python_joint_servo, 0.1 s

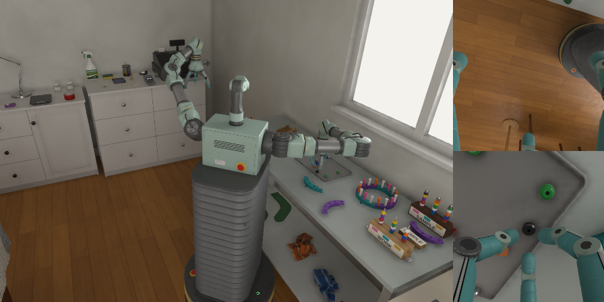R joints 89 75 -96 119 -125 101 56, 390 -389 52, 0 0 -100, -73 68 0, 27, tips 0 -21 147, 19 11 147, -19 11 147. L joints 141 42 -128 61 -111 138 -131, 498 415 398, 0 0 -100, 0 -100 0, 142, tips 0 82 147, 71 -41 147, -71 -41 147. Torso joints 319. Base. Camera -1323 -427 1044, 82 29 -49, 34 -94 2
right.servo_j([1.559, 1.301, -1.671, 2.071, -2.178, 1.769, 0.976])
right.gripper.move(0.027)
right.move_thumb(0.000, -0.021, 0.147)
right.move_index(0.019, 0.011, 0.147)
right.move_middle(-0.019, 0.011, 0.147)
left.servo_j([2.467, 0.733, -2.225, 1.069, -1.942, 2.408, -2.280])
left.gripper.move(0.142)
left.move_thumb(0.000, 0.082, 0.147)
left.move_index(0.071, -0.041, 0.147)
left.move_middle(-0.071, -0.041, 0.147)
torso.move(0.319)
base.move(0.000, 0.000, 0.000)

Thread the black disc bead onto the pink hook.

right.servo_j([1.551, 1.298, -1.674, 2.074, -2.186, 1.762, 0.987])
right.gripper.move(0.028)
right.move_thumb(0.000, -0.022, 0.147)
right.move_middle(-0.019, 0.010, 0.147)
